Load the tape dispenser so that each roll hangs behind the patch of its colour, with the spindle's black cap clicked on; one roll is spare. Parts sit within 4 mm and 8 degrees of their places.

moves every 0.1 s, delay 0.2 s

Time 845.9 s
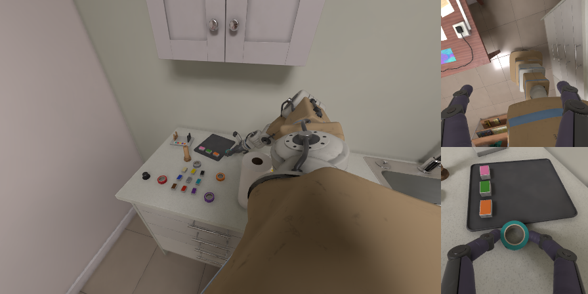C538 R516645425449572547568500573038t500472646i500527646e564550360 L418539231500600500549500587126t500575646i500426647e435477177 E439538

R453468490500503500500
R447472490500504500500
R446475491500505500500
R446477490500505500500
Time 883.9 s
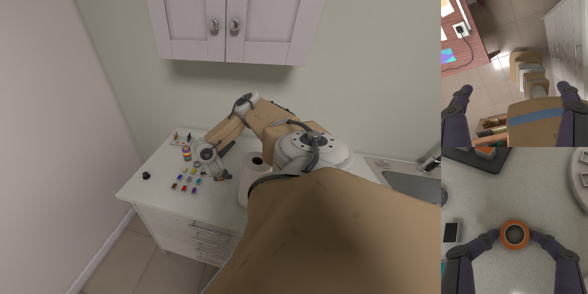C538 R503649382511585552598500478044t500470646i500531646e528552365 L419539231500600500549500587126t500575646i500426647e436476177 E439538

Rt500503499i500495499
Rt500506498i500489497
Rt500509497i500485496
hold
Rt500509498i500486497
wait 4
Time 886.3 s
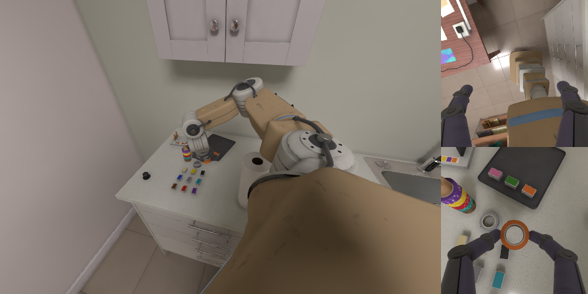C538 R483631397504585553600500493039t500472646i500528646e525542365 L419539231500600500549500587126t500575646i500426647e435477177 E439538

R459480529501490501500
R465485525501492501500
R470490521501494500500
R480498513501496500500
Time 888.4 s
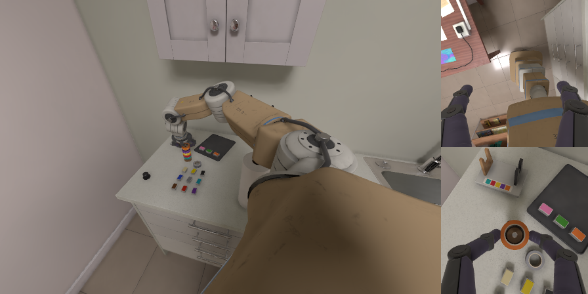C538 R456628416494585552599500512039t500472646i500528646e506545360 L419539231500600500549500587126t500575646i500426647e436477177 E439538

Rt500497500i500503500
Rt500496500i500503500
hold
Rt500497500
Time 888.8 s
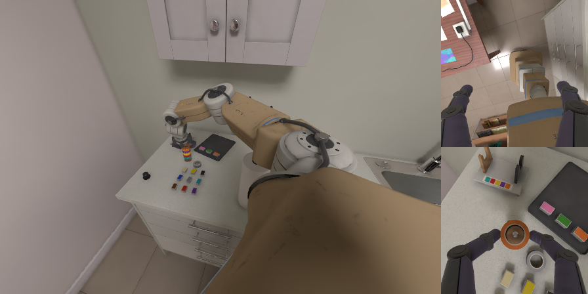C538 R456630416493585552599500512043t500471646i500530646e505545360 L419539231500600500549500587126t500575646i500426647e436477177 E439538

Ri500501500
Ri500501500
hold
Ri500501500
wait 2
R502496492t500502500i500498500
R502494484t500505499i500492499
R497492473500497500500t500501500i500498500
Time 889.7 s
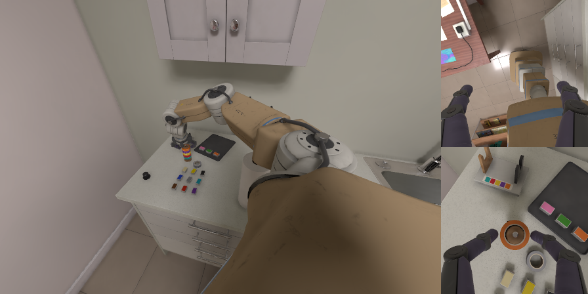C538 R456630416493585552599500512049t500466646i500533646e506545360 L419539231500600500549500587126t500575646i500426647e436477177 E439538

R490493467500494500500t500505499i500493499
R477497466500489500500t500501500i500499500
R465502468500484500500t500505499i500493499
R457506472500481500500t500499501i500502501
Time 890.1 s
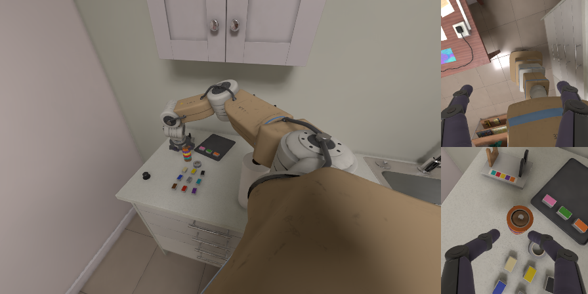C538 R455628409492585552599500515042t500469646i500528646e508543361 L419539231500600500549500587126t500575646i500426647e435477177 E439538

R455507476500480500500t500499501
R456508478500480500500
R456508479500480500500
R456509478500480501500
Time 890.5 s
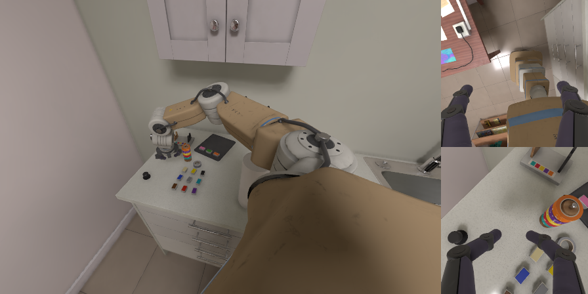C538 R440630397481585549593500537037t500472645i500525646e500545357 L419539231500600500549500587126t500575646i500426647e436477177 E439538

R457509479500481501500
R463511482500483501500
R470512485500487500500
R481512490500492500500
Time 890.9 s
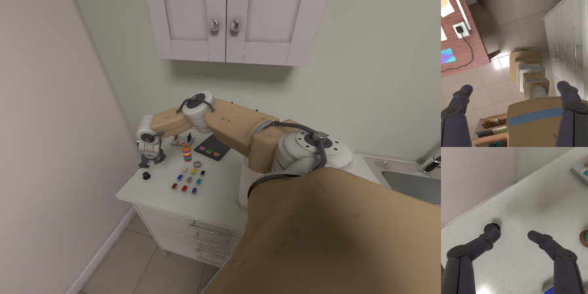C538 R419635388467585541577500563041t500470646i500528647e491549350 L419539231500600500549500587126t500575646i500426647e436476177 E439538

R490509494500496501500
R499505497
hold
hold
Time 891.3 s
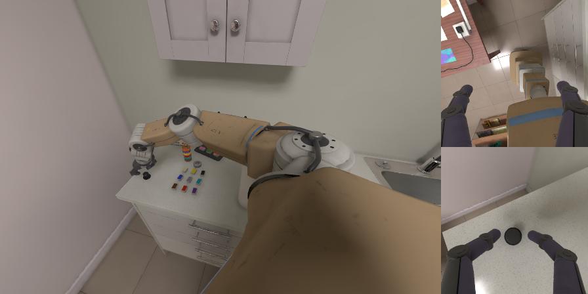C538 R410640384462585536568500573041t500470646i500528647e484554343 L419539231500600500549500587126t500575646i500426647e436476177 E439538

hold
hold
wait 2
R503498499
hold
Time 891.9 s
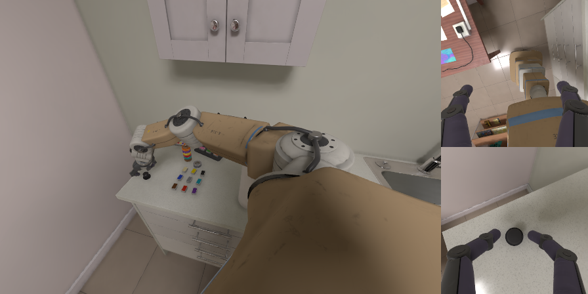C538 R410641384461585536568500573041t500470646i500528647e484555343 L419539231500600500549500587126t500575646i500426647e436476177 E439538

hold
hold
R501505498t500503499i500496499
R501511498t500511497i500484496
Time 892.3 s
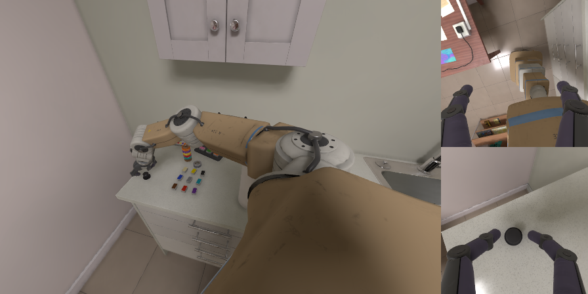C538 R410641384461585536568500573041t500470646i500528647e484555344 L419539231500600500549500587126t500575646i500426647e436476177 E439538

R501513498t500505499i500493499
R501510498t500512497i500483495
R501505497t500497502i500506502
Rt500496502i500508502
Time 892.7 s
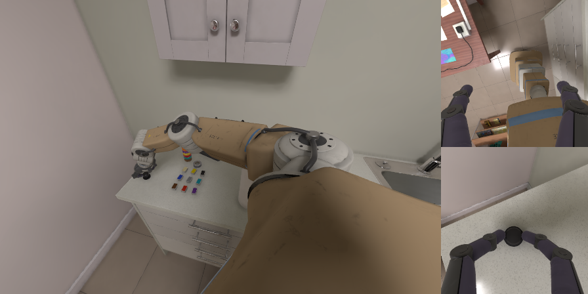C538 R409645384461585536568500573024t500478644i500519645e483558341 L419539231500600500549500587126t500575646i500426647e436476177 E439538

Rt500495502i500510503
R502499499t500503501i500499502
Rt500505500i500496500
Rt500506500i500494500
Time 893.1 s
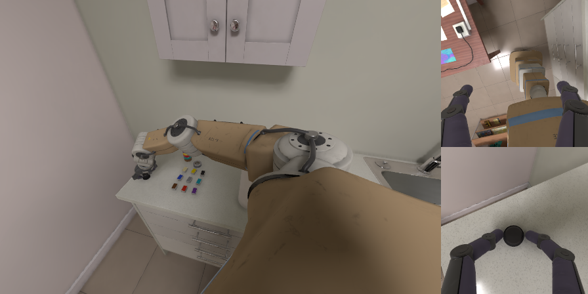C538 R409647384461585536568500573035t500474646i500526647e483560340 L419539231500600500549500587126t500575646i500426647e436477177 E439538

Rt500506499i500493499
Rt500506500
Rt500505498i500492497
Rt500514494i500478490
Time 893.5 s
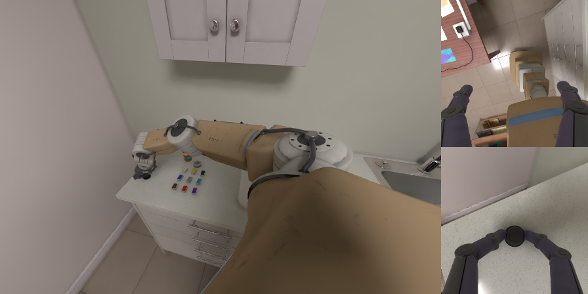C538 R410647384461585536568500573024t500480646i500521647e483560340 L419539231500600500549500587126t500575646i500426647e436476177 E439538

Rt500523489i500465482
Rt500525487i500464480
Rt500525488i500464481
hold
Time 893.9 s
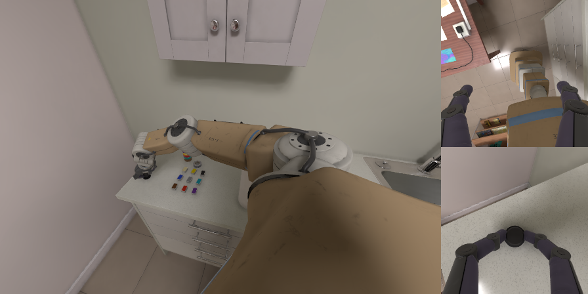C538 R410647384461585536568500573020t500482646i500519646e483560340 L419539231500600500549500587126t500575646i500426647e436476177 E439538

hold
R502491499
R503483500500501500500
R510473504500503500500
R517467508500505500500
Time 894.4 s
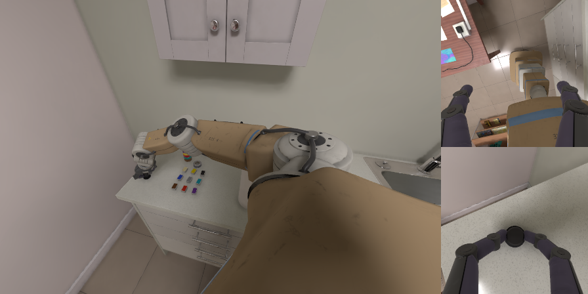C538 R410647384461585536568500573020t500482645i500519646e483559341 L419539231500600500549500587126t500575646i500426647e436477177 E439538

R528466516500507500500
R536468522500508500500
R543471527500509499500
R545474529500509499500
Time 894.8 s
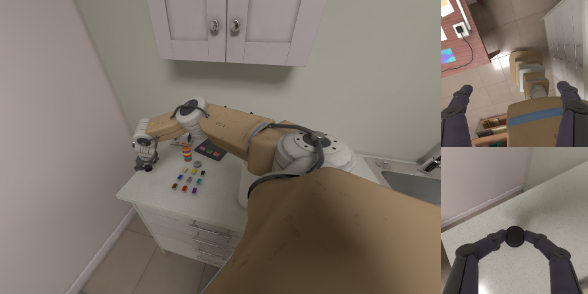C538 R415635388463585538573500569020t500482645i500519646e490549350 L419539231500600500549500587126t500575646i500426647e436476177 E439538

R545477530500509499500
R545480529500509500500
R545481528500509500500e529487512
R545482529500509500500
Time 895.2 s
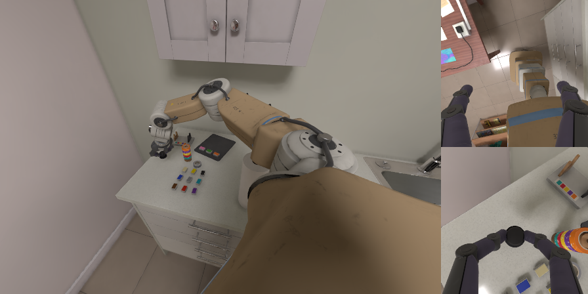C538 R433624400468585543581500559020t500482645i500519646e504541359 L419539231500600500549500587126t500575646i500426647e436477177 E439538

R538486525500508500500
R532492520500506499500
R522499513500504499500
R513504507
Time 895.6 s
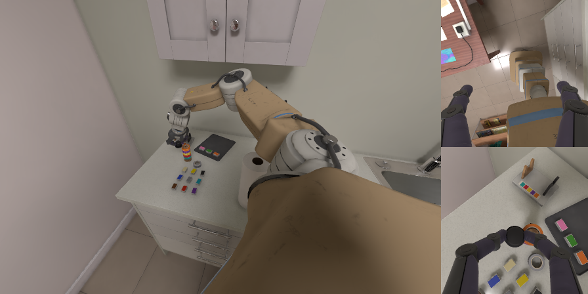C538 R450618412473585546587501549020t500482645i500519646e517537364 L419539231500600500549500587126t500575646i500426647e435477177 E439538

R505504501
R502501499
hold
hold
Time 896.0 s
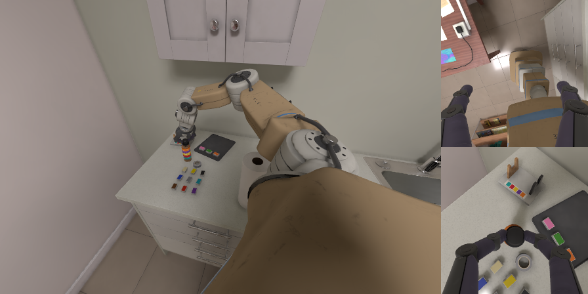C538 R457619416476585547589500546020t500482645i500519646e521537364 L419539231500600500549500587126t500575646i500426647e435477177 E439538

hold
R500498498
R499498497
hold
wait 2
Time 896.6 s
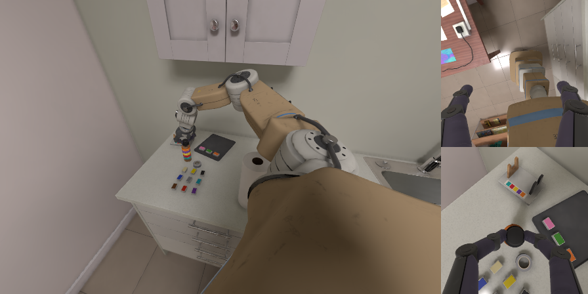C538 R457619416476585547589500546020t500482645i500519646e520537364 L419539231500600500549500587126t500575646i500426647e435477177 E439538

R500498499
R499499500
R499500500
R500501499
R501502498
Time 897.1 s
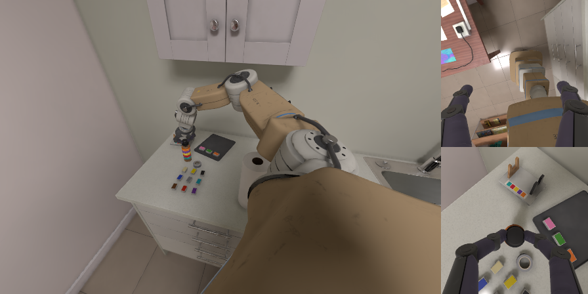C538 R456619416476585547589500546020t500482645i500519646e520538364 L419539231500600500549500587126t500575646i500426647e435477177 E439538

R501502498
R501503498
R501503498
R501503498
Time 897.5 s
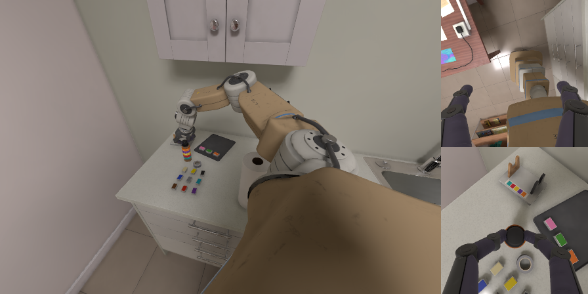C538 R456621416476585547589500546020t500482645i500519646e520538364 L419539231500600500549500587126t500575646i500426647e435477177 E439538

R500503498
R500504498
R500504498
R501507498
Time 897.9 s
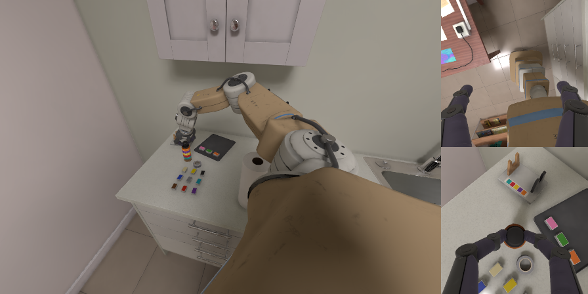C538 R456623416476585547589500546020t500482645i500519646e519539364 L419539231500600500549500587126t500575646i500426647e435477177 E439538

R501509499
R502510499
R502511499
R502511499
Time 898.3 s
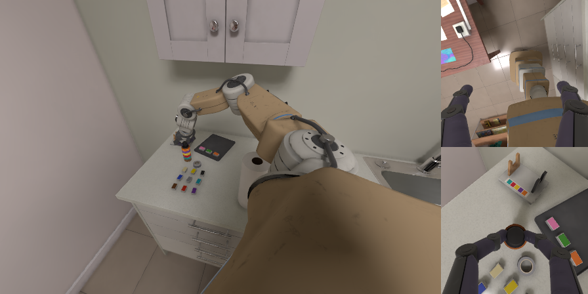C538 R455624417475584548589500546020t500483645i500519646e518540365 L419539231500600500549500587126t500575646i500426647e435477178 E439538

hold
hold
hold
R503506498
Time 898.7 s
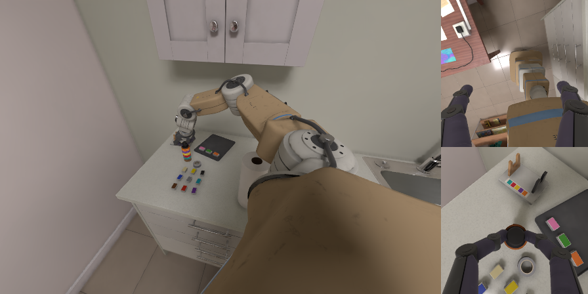C538 R455624418475584548589500545020t500483645i500520645e518541365 L418540231500600500549500587126t500575646i500426647e435477179 E439538

R503502498
R503499499
R502497499
R502495498
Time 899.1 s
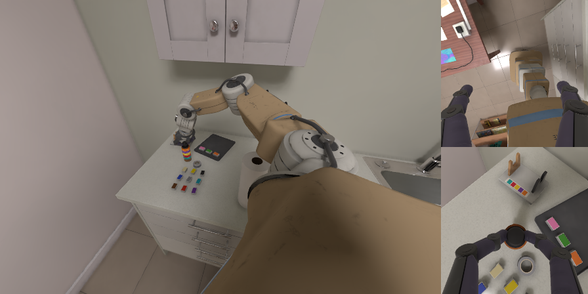C538 R455623417476585548589500546020t500483645i500520646e518540365 L418539231500600500549500587126t500575646i500426647e435477178 E439538

R502494498
R501493498
hold
R500496498
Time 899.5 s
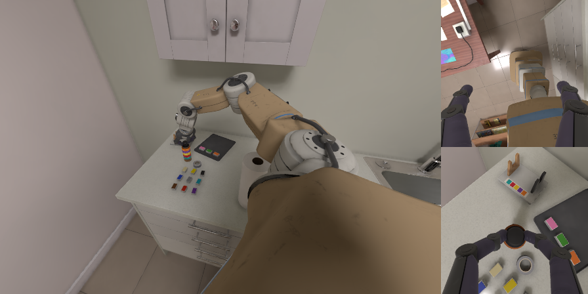C538 R456622416476585547589500546020t500483645i500519646e519539364 L419539231500600500549500587126t500575646i500426647e436476177 E439538

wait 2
R501498498
hold
R501496498
R501495498
